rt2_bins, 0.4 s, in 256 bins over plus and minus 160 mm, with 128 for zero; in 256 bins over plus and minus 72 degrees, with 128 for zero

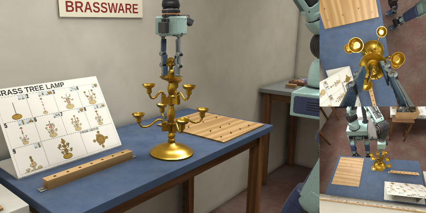R 471 324 304, 0 1 -100, -100 3 0, 44. Base. Camera -264 1295 460, 61 -76 -23, -78 -63 -1

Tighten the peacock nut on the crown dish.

0 128 128 128 128 127 211 173 128 128 128
